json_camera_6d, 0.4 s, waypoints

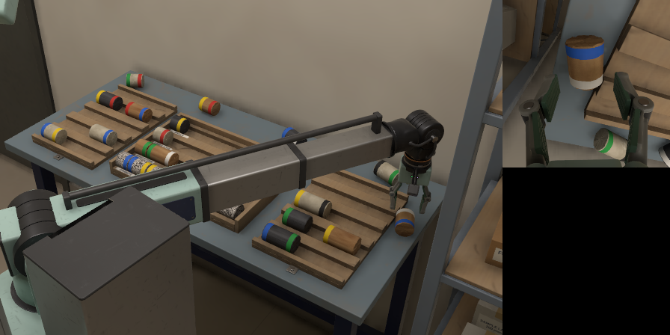R 391 94 1607, -1 80 60, -98 -14 17, 60. Base. Camera 1082, 1 -80 -60
{"arm": {"position": [0.391, 0.094, 1.607], "rotation": [-0.218, 0.584, -0.782, -0.976, -0.138, 0.170], "gripper": 0.060}, "base": [0.000, 0.000, 0.000]}

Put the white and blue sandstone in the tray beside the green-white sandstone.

{"arm": {"position": [0.391, 0.130, 1.632], "rotation": [-0.228, 0.582, -0.781, -0.974, -0.141, 0.179], "gripper": 0.060}, "base": [0.000, 0.000, 0.000]}
